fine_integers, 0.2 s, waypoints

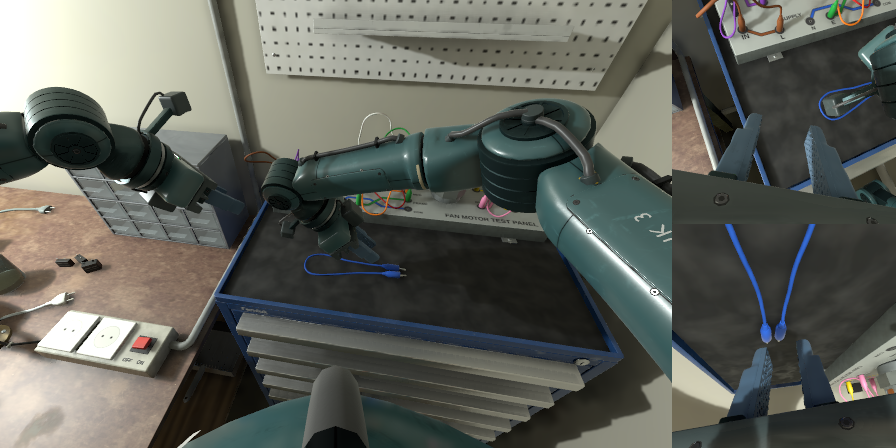R 476 -64 1019, 5 -66 -75, 100 8 0, 24. L 481 177 1135, 47 -40 -79, -67 -74 -3, 40. Base. Head 0 43. Camera 112 0 1426, 73 0 -68, 0 -100 0
47642,-6425,101939,17180,18674,-6486,2369,48124,17659,113532,25914,-10207,9103,4021,0,0,0,-10,7522

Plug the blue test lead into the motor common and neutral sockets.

47515,-7552,101517,17464,18468,-6597,2369,48139,17663,113517,25914,-10206,9099,4021,-8,3,0,-16,7519
